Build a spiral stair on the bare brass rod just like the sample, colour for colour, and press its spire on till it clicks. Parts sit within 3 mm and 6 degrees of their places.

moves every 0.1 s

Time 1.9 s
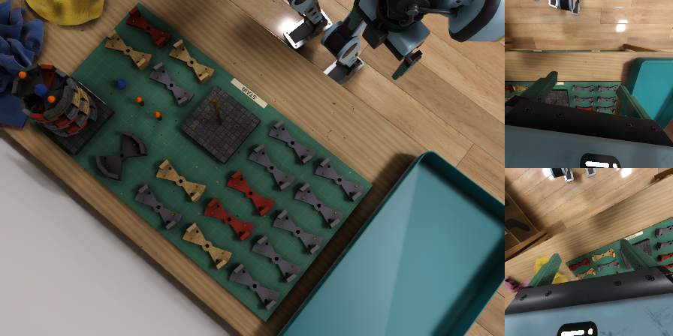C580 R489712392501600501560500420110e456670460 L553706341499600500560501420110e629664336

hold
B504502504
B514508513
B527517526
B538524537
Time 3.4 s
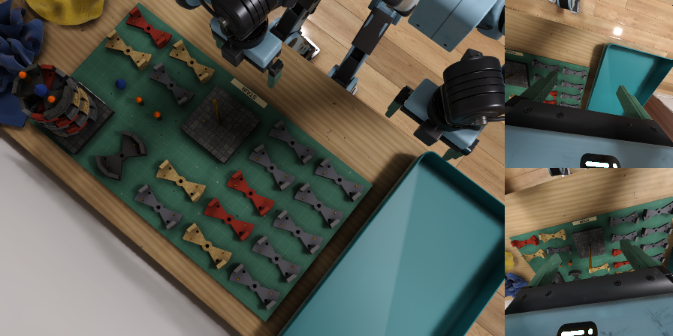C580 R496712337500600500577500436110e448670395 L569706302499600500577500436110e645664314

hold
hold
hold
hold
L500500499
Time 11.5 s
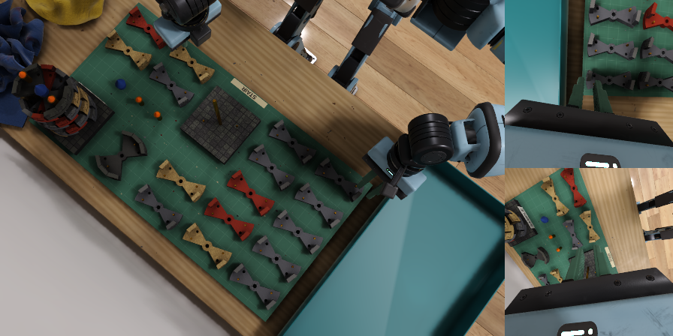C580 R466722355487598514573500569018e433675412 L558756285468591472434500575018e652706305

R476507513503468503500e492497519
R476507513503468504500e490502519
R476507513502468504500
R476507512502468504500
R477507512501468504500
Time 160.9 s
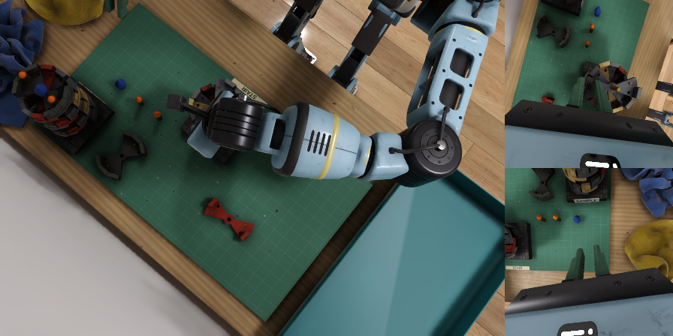C580 R428734375480591463412500547018e421695469 L474727313465590526557499582018e567695291

L511480480500488500500
L512483476500484500500
L511488475500482500500
L510497476500482500500
L509504477499482500500
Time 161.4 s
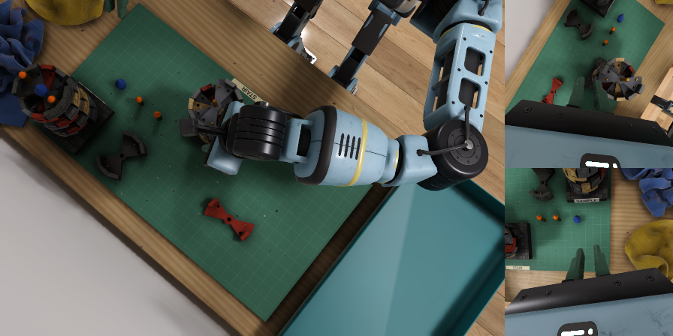C580 R428734375480591463412500547018e421695469 L479720301459590515532499595018e576691289

L509512477500482499500
L509518478500483500500
L509522478500483500500
L510522479500482500500
L510521479500482500500
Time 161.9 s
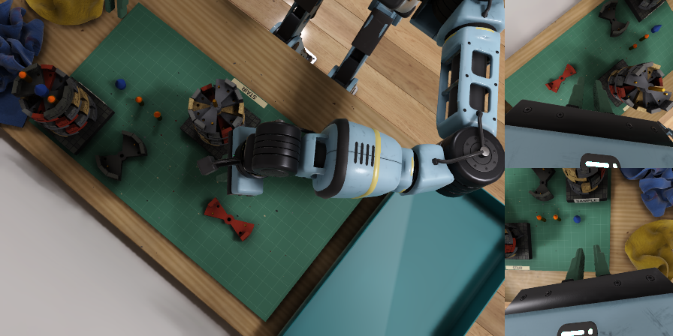C580 R428734375480591463412500547018e421695469 L484729289457590500498499600018e584694287

L510522479500483500500e510502498
L510522479500482499500e509504498
L510521479499482500500e507506498
L510522479500482500500e507506498
L510522479500483500500
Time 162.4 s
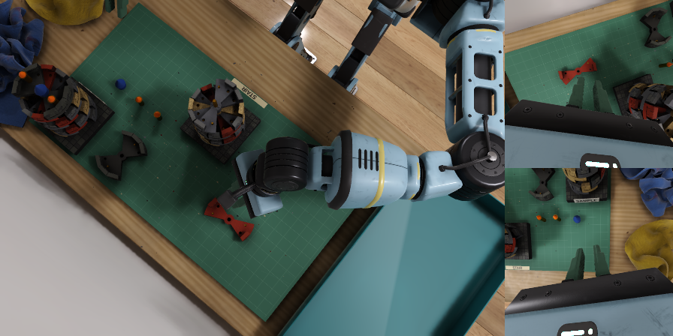C580 R428734375480591463412500547018e421695469 L489740279459590487468500595018e589697285

L510522479500483500500
L510522479500482499500
L510522479500482499500
L510521481500484500500
L508516485500487500500
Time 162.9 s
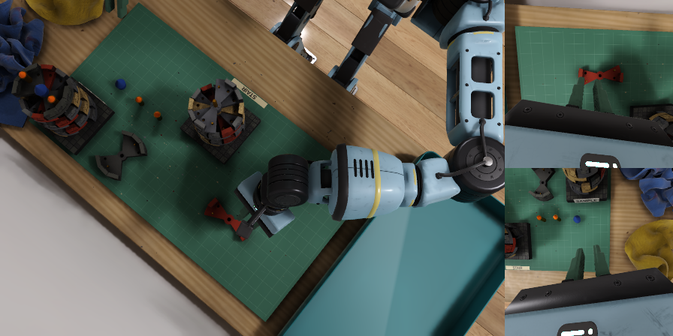C580 R428734375480591463412500547018e421695469 L495753266467591474437500578018e590701285

L506511490500491500500
L503505495499495500500
hold
hold
hold
hold
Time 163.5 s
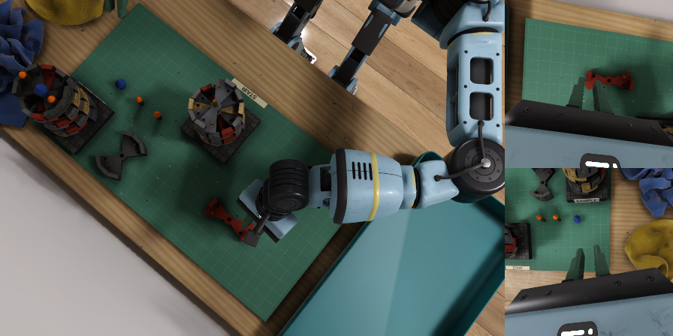C580 R428734375480591463412500547018e421695469 L497756264470591470430500572018e590702285

L498506499
L496512497
L496516495
L495517494
L496516495
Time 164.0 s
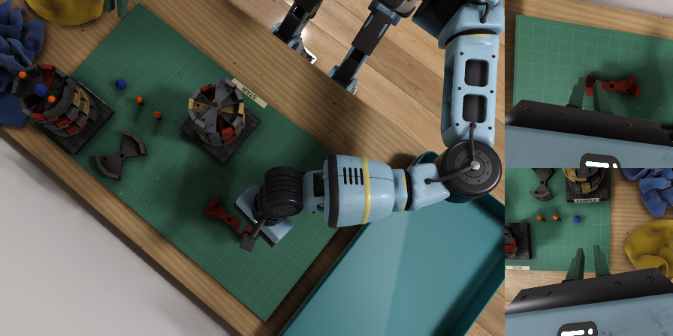C580 R428734375480591463412500547018e421695469 L495762262470591470430500572018e588705285

L497512496
L498506498
hold
hold
L500500500500499500482
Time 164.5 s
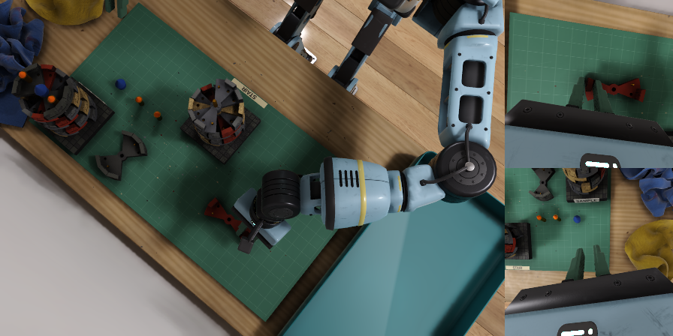C580 R428734375480591463412500547018e421695469 L494765261470591470430500572018e587707285

hold
hold
hold
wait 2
L500491501500501500500
L499480502500502500500e499489500
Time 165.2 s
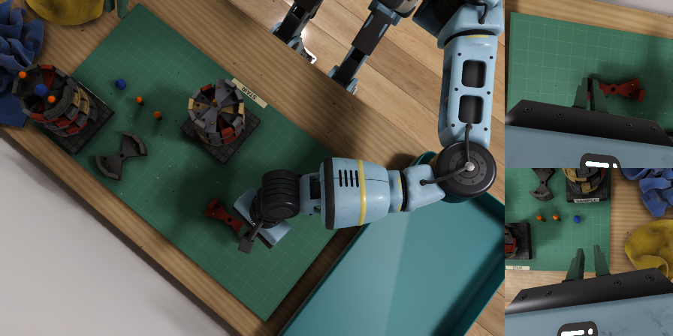C580 R428734375480591463412500547018e421695469 L494764261470591470430500572007e587707285

L495467507500505500500e498481501
L490459512500508500500
L486455517500512500500
L484456520500514500500
L484455521500515500500
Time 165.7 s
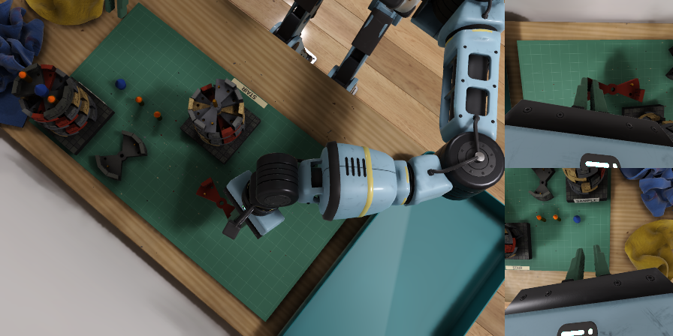C580 R428734375480591463412500547018e421694469 L489745267466591475441500581007e585697286

L484456521500515500500
L484456523500516500500
L485459526500516500500
L489464530500517500500
L493471533500517500500
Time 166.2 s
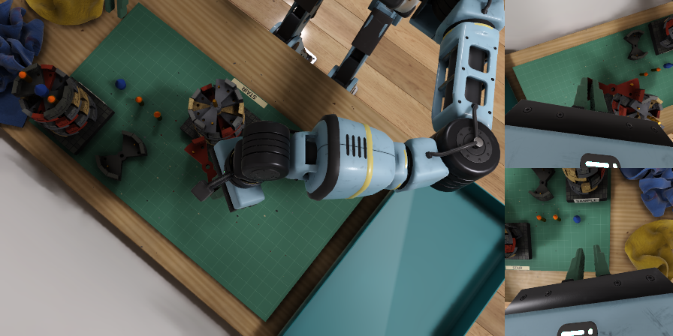C580 R428734375480591463412500547018e421694469 L481720282460591487471500596007e578688289

L497480538500517500500
L502489542500517500500e500492502
L507498546501517500500
L510504546501516500500
L509507536501512500500
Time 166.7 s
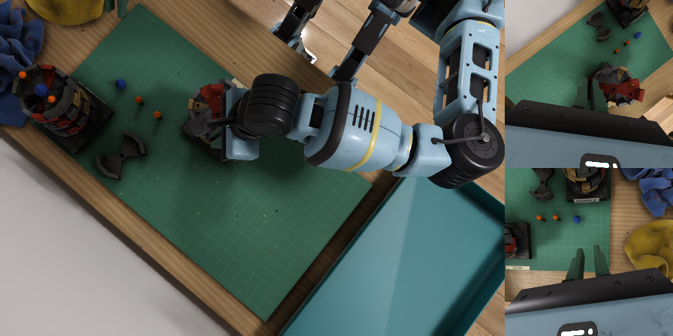C580 R428734375480591463412500547018e421695469 L483715304457590500502501600007e579686289

L507507524500508500500
L504504512
L501501504
L500500500501500500500
hold
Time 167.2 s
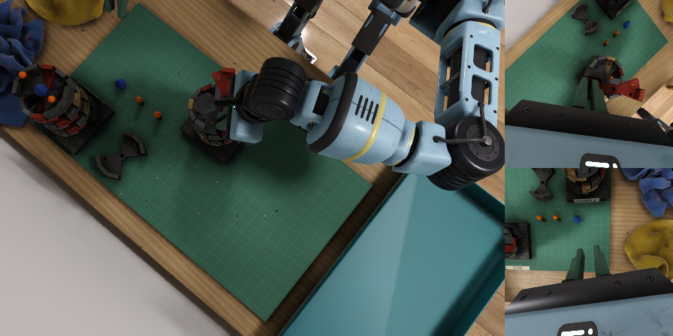C580 R428734375480591463412500547018e421695469 L485717311458590504509500600007e580687289

L500500500
hold
hold
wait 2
L490501501
L482503502
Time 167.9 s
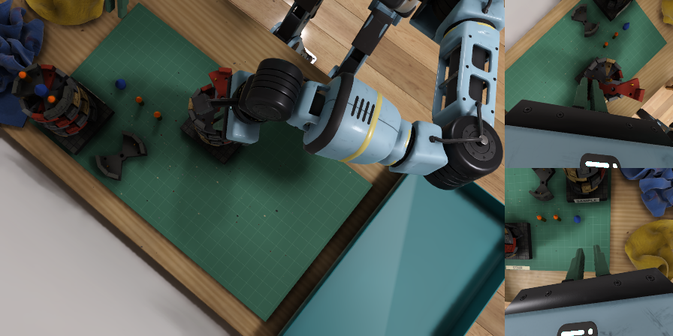C580 R428734375480591463412500547018e421695469 L482717311458590504509500600007e578687289

L485505502501500500500
L493506500
L498508499500500501500
L500510500
L501508501
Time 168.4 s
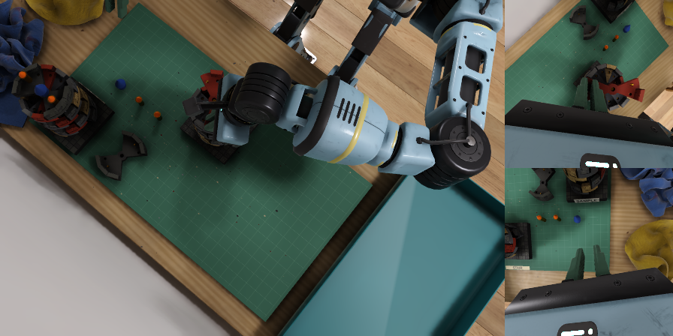C580 R428734375480591463412500547018e421695469 L479722311457590504509500600007e575689290

hold
hold
hold
L500507500
L500515500
L500516500
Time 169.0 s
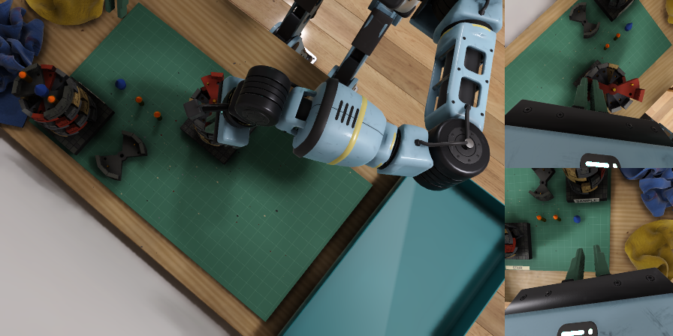C580 R428734375480591463412500547018e421695469 L479725311457590504509500600007e575691289

L500511500
L500505501
hold
hold
L500500500500500500500
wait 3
L500500500500500500511
